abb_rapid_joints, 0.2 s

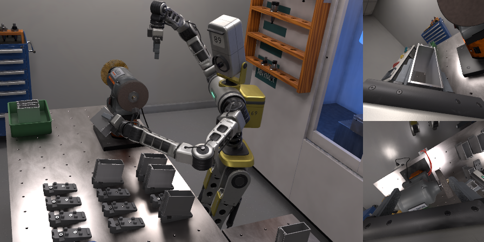R joints 145 16 -104 63 -43 115 -129, 392 -98 494, 0 0 -100, 0 100 0, 110. L joints 62 51 -62 90 -41 21 -118, 604 129 248, 60 -80 -6, -52 -33 -79, 44. Torso joints 476. Base. Camera 534 1754 1010, -14 -90 -42, -99 12 8
T_ROB_R: MoveAbsJ [145.0,16.4,-104.1,63.1,-42.8,115.4,-128.8], vmax, fine, tool0;
T_ROB_R: g_MoveTo 110.0;
T_ROB_L: MoveAbsJ [61.9,50.9,-62.3,90.2,-40.9,20.8,-118.4], vmax, fine, tool0;
T_ROB_L: g_MoveTo 43.8;
Set_torso [476.2];
Set_base [0.0,0.0,0.0];

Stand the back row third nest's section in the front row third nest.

T_ROB_R: MoveAbsJ [145.0,16.4,-104.1,63.2,-42.7,115.3,-128.8], vmax, fine, tool0;
T_ROB_L: MoveAbsJ [66.5,53.7,-67.8,90.8,-40.7,15.6,-107.7], vmax, fine, tool0;
T_ROB_L: g_MoveTo 33.7;
Set_base [-0.1,0.0,0.0];
